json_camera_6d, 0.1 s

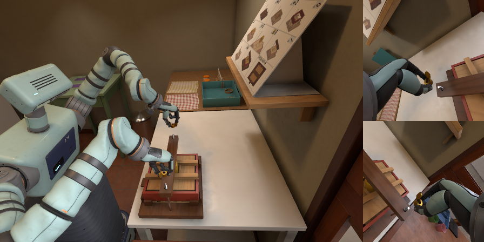R -52 159 584, 8 83 55, 99 -11 3, 6, tips 14 25 104, 13 51 106, 6 36 56. L -38 12 804, 8 83 55, -91 29 -30, 6, tips 12 -26 104, 13 -52 106, 5 -37 56. Base. Camera 1455, -8 -83 -55
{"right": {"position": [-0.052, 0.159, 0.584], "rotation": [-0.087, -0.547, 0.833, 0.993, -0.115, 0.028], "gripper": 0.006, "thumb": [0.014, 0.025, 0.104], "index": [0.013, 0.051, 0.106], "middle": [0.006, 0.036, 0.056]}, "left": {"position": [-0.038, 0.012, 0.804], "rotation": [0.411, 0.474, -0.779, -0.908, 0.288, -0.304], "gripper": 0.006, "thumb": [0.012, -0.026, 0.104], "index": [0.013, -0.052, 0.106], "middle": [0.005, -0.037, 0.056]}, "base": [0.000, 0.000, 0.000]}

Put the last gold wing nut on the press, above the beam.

{"right": {"position": [-0.053, 0.166, 0.587], "rotation": [-0.069, -0.549, 0.833, 0.994, -0.105, 0.014], "gripper": 0.000, "thumb": [0.015, 0.029, 0.103], "index": [0.014, 0.046, 0.105], "middle": [0.005, 0.037, 0.056]}, "left": {"position": [-0.041, 0.010, 0.802], "rotation": [0.458, 0.458, -0.761, -0.885, 0.312, -0.345], "gripper": 0.000, "thumb": [0.013, -0.030, 0.103], "index": [0.013, -0.048, 0.104], "middle": [0.005, -0.037, 0.056]}, "base": [0.000, 0.000, 0.000]}
